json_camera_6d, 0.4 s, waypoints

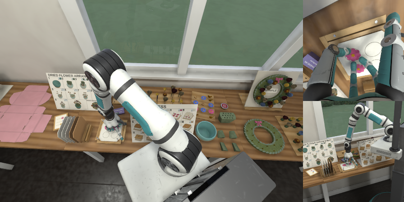R -264 188 970, 0 57 82, -96 22 -16, 32, tips 0 -24 146, 105 -34 136, 14 19 146, -14 20 146, -104 -34 137. Base. Camera 942, 0 -58 -82
{"arm": {"position": [-0.264, 0.188, 0.970], "rotation": [0.276, 0.787, -0.551, -0.961, 0.224, -0.161], "gripper": 0.032, "thumb": [0.000, -0.024, 0.146], "index": [0.105, -0.034, 0.136], "middle": [0.014, 0.019, 0.146], "ring": [-0.014, 0.020, 0.146], "little": [-0.104, -0.034, 0.137]}, "base": [0.000, 0.000, 0.000]}

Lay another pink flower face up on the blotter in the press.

{"arm": {"position": [-0.266, 0.168, 0.947], "rotation": [0.276, 0.792, -0.545, -0.961, 0.226, -0.159], "gripper": 0.042, "thumb": [0.000, -0.029, 0.146], "index": [0.113, -0.036, 0.129], "middle": [0.017, 0.024, 0.146], "ring": [-0.017, 0.023, 0.146], "little": [-0.113, -0.037, 0.129]}, "base": [0.000, 0.000, 0.000]}
